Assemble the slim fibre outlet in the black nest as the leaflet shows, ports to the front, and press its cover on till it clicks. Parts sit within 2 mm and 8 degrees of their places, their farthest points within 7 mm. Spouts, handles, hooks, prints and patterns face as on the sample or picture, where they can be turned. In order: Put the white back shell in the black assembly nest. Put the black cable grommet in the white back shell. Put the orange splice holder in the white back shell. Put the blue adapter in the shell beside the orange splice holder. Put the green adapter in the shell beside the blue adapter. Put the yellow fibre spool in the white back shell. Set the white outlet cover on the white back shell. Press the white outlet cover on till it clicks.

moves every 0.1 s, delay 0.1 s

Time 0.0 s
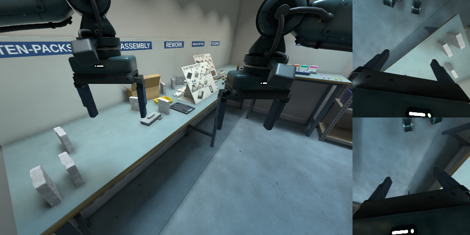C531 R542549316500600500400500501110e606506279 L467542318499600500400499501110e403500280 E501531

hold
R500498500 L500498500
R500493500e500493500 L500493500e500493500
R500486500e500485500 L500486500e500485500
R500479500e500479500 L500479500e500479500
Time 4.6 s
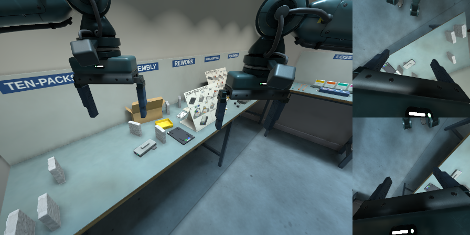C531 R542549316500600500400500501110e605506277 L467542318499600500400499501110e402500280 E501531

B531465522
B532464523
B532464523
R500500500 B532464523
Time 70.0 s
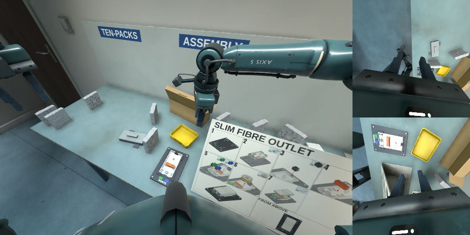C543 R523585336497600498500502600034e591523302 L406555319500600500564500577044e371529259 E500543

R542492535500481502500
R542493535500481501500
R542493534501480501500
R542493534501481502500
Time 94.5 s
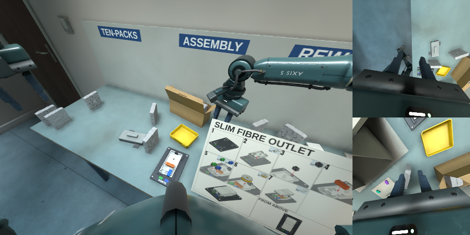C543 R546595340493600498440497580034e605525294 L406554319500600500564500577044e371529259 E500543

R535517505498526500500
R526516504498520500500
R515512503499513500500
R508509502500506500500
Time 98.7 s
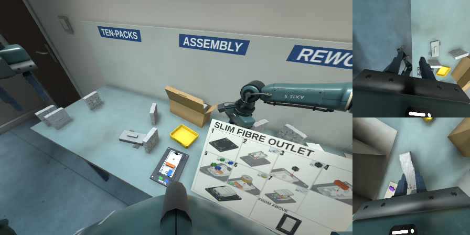C543 R560615343491600498474500596020e612535290 L406555319500600500564500577044e371529259 E500543

R503497528500490500500
R503499533501489500500
R503500535501488499500
R503500535500488499500
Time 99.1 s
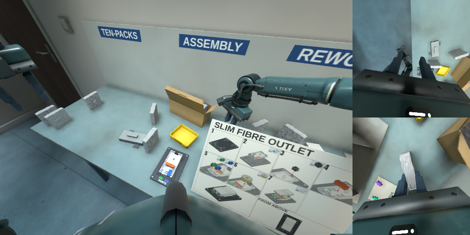C543 R561614355492600496460500592020e606536295 L406555319500600500564500577044e371529259 E500543

R502500534500488500500
R502501531501489500500
R502503522501492500500
R502505512500495500500
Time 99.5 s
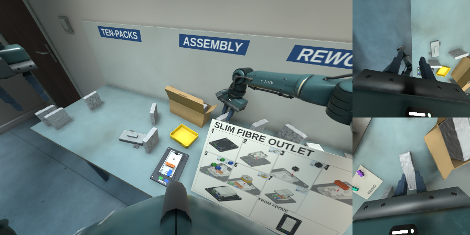C543 R562614368493600495445500584020e595540303 L406555319500600500564500577044e371529259 E500543

R501505505
R500503502
R500502501
hold
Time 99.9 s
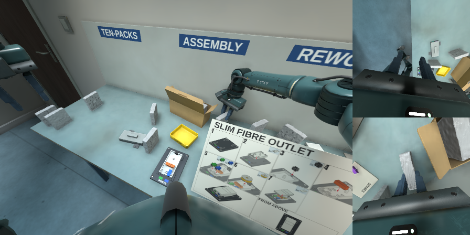C543 R562616371493600495443500582020e591542305 L406555319500600500564500577044e371529259 E500543

R500500500
hold
R500500500500500500513
hold
hold
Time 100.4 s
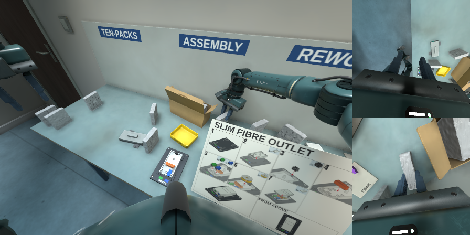C543 R562616371493600495443500582026e591542305 L406555319500600500564500577044e371529259 E500543

hold
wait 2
R500499500
R500494500
R500487500
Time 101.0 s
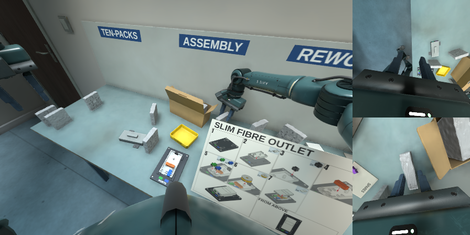C543 R562616371493600495443500582033e591542305 L406555319500600500564500577044e371529259 E500543

R500478499
R501472499
R503480497500501500500
R507490493500502500500
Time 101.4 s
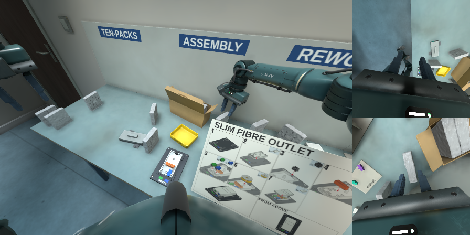C543 R563607371493600495443500582033e592538304 L406555319500600500564500577044e371529259 E500543

R514496486499503501500e519490488
R521494481499504501500e526490483
R526492475499505502500
R529491471499505502500
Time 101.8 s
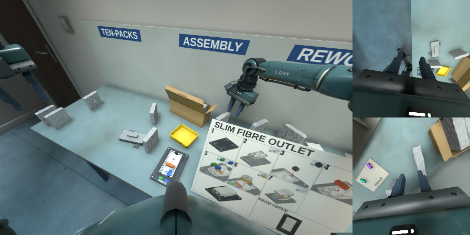C543 R569604364492600495447500585033e600534300 L406554319500600500564500577044e371529259 E500543

R531490470498506502500
R531491470498506502500
R528492473499505501500
R524493477499505501505
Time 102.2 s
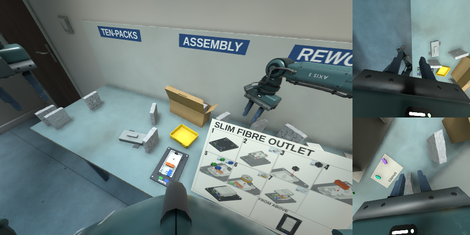C543 R582600352488599494455500589033e614532287 L406554319500600500564500577044e371529259 E500543

R516494484
R510497490499502501500
R505499496
hold
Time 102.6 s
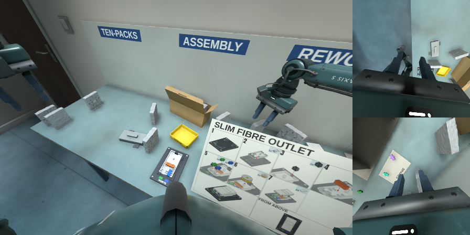C543 R588598346487599494459500591038e621532279 L406554319500600500564500577044e371529259 E500543

hold
hold
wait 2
B497498495
B488491481
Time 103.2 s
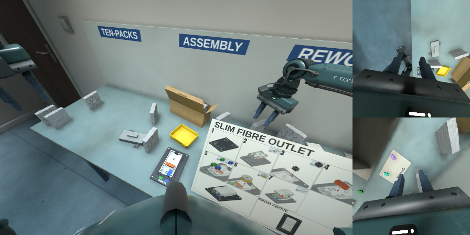C543 R589598346487599494459500591038e621532279 L406554319500600500564500577044e371529259 E500543

B477483462
B468477448
B465475445
R500499499500500500500 B468478451
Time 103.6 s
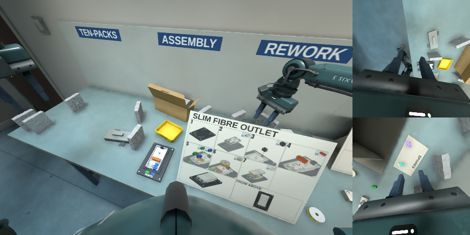C543 R589598346487599493459500591038e618532283 L406554319500600500564500577044e369529258 E500543

R498499500 B478485466
B491494485
hold
hold
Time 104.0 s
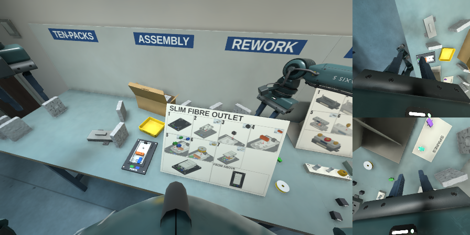C543 R588598346486599494459500591038e621532279 L406554319500600500564500577044e371529259 E500543

hold
hold
hold
hold
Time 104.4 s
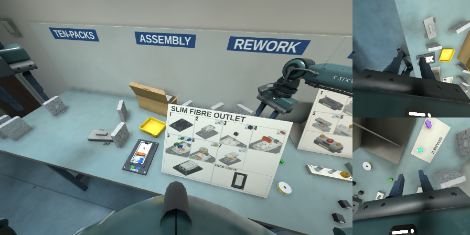C543 R588598346487599493459501591038e621532279 L406554319500600500564500577044e371529259 E500543

hold
hold
R504500496
R509501491
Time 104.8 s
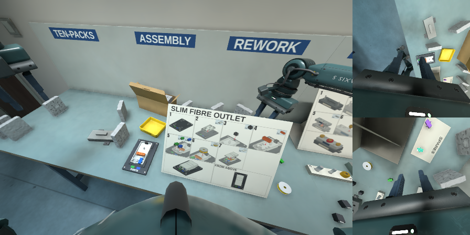C543 R589598345487599493459501591038e621532279 L406554319500600500564500577044e371529259 E500543

R518502483500500501500
R525503476499500502500
R532503469499500503500
R536504465499500503500
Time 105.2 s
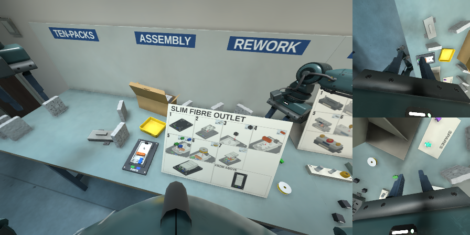C543 R597599338485599493459500591038e626534272 L406554319500600500564500577044e371529259 E500543

R535507466499500502500
R532512470499500502500
R524522476
R517531484
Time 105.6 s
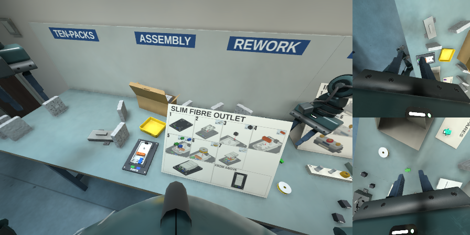C543 R611603324481598492459500591038e633538256 L406554319500600500564500577044e371529259 E500543

R508536492
R504537497
R501529500
R500518501
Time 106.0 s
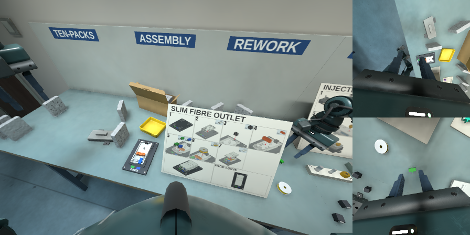C543 R615617321481598491459500591038e634541253 L406554319500600500564500577044e371529259 E500543

R499508500
hold
hold
hold
hold
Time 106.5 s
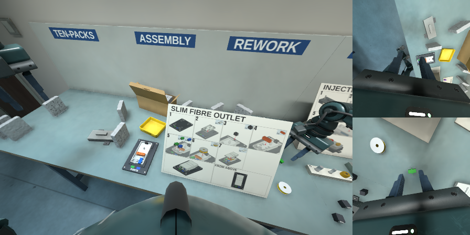C543 R614621321482598492459500591038e633542255 L406554319500600500564500577044e371529259 E500543

hold
R500503500
R500508501500501501500
R500515500500503501500
R500519500500504500500e499501506
R500520500500503500500e499499507
